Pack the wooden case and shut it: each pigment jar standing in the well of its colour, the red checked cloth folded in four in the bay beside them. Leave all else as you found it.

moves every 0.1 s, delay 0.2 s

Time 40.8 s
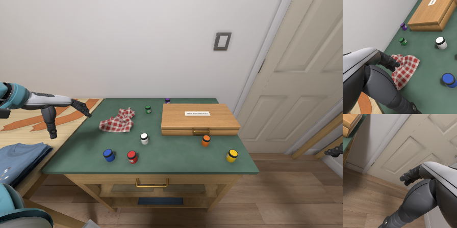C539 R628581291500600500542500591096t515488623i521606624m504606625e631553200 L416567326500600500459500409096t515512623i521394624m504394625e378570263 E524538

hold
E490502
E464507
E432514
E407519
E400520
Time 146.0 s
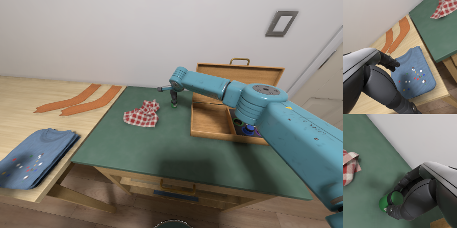C545 R507603386500600500497500600032t515522625i521569626m504568626e561548311 L379565268500600500512500401096t515512623i521394624m504394625e379568194 E493545

Rm501497499
Rt501514497i499491498m501496499
Ri500490498
hold
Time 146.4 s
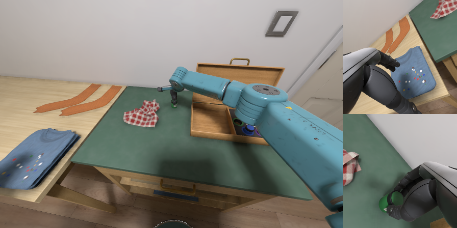C545 R507603386500600500497500600029t515524624i521568626m504568625e561548311 L379565268500600500512500401096t515512623i521394624m504394625e379568194 E493545

hold
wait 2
R500500499
hold
R501500499
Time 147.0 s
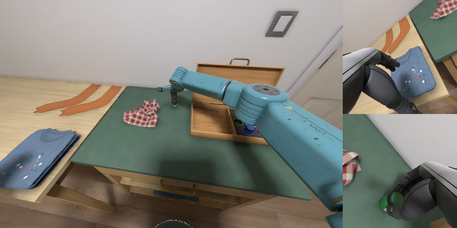C545 R507603386500600500497500600029t515524624i522568626m504568625e561548311 L379565268500600500512500401096t515512623i521394624m504394625e379568194 E493545

hold
hold
R500490500
R500479500
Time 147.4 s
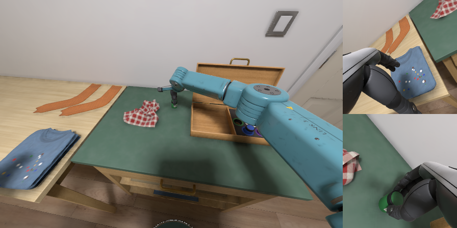C545 R507603386500600500497500600029t515524624i522568626m504568625e561548311 L379565268500600500512500401096t515512623i521394624m504394625e379568194 E493545

R500468499
R502464497
R507468489500501500500
R513477480e528486499
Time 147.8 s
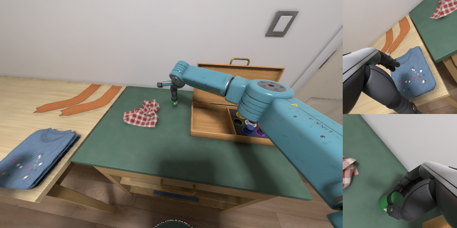C545 R507595385500600500497500600029t515524624i522568626m504568625e562544311 L379565268500600500512500401096t515512623i521394624m504394625e379568194 E493545

R521487470500502500500e540490496
R527494464500503500500
R534499466499503500500
R540500472499503500500
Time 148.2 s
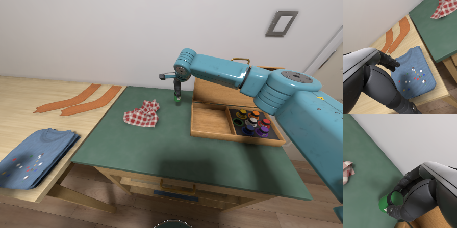C545 R512585378500600501499499600029t515524624i522568626m504568625e574539311 L379565268500600500512500401096t515512623i521394624m504394625e379568194 E493545

R545501478499503500500
R549501482499503500500e544498480
R551501484499503500500t502513497
R551500485499503500500
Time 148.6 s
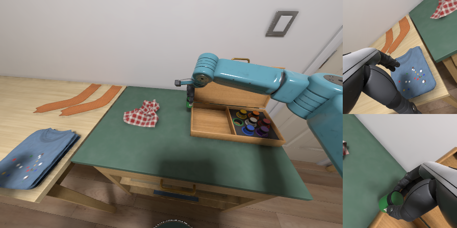C545 R529584365500600501503499600029t515524624i522568626m504568625e593539305 L379565268500600500512500401096t515512623i521394624m504394625e379568194 E493545

R550500485499503500500
R550500485499503499500
R550500486499503499500
R550500486
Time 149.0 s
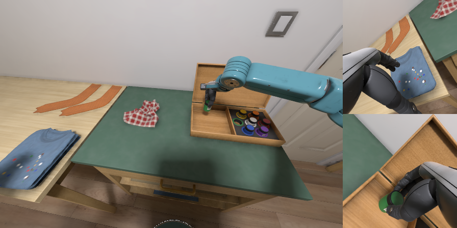C545 R550585358499600500508500600029t515524624i522568626m504568625e611539294 L379565268500600500512500401096t515512623i521394624m504394625e379568194 E493545

R550500485500502500500
R549501486500503500500
R542504488500503500500
R533509490499502500500
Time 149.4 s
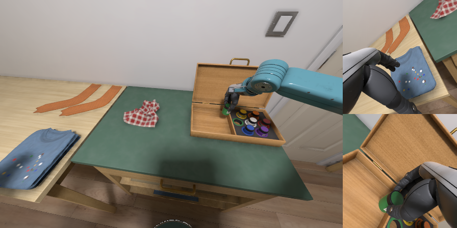C545 R572585352500600500511500599029t516524624i522568626m504568625e625540279 L379565268500600500512500401096t515512623i521394624m504394625e379568194 E493545

R521515494
R510519497500501500500
R503519499
R501515500
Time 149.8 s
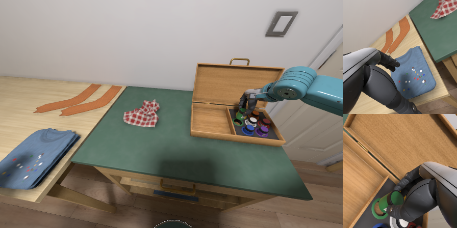C545 R586588348500600500514500599029t516524624i522568626m504568625e631540268 L379565268500600500512500401096t515512623i521394624m504394625e379568195 E493545

R500509500
hold
hold
hold
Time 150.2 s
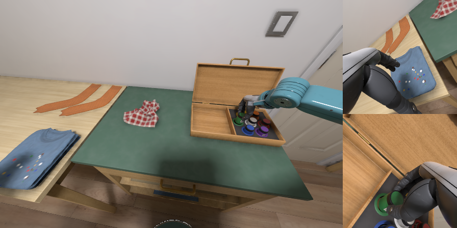C545 R587595348500600500515500599029t516524624i522568626m504568625e631542267 L379565268500600500512500401096t515512623i521394624m504394625e379568194 E493545

R501499502
R501499503e500496501
hold
R500500501
hold
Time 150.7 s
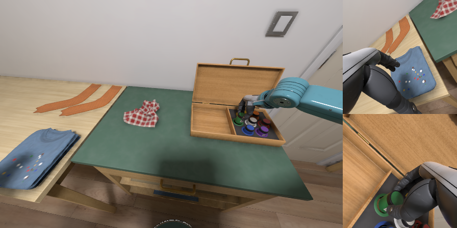C545 R587595348500600500515500599029t516524624i522568626m504568625e631541267 L379565268500600500512500401096t515512623i521394624m504394625e379568194 E493545

hold
hold
R500501500
R500505500
R500508500
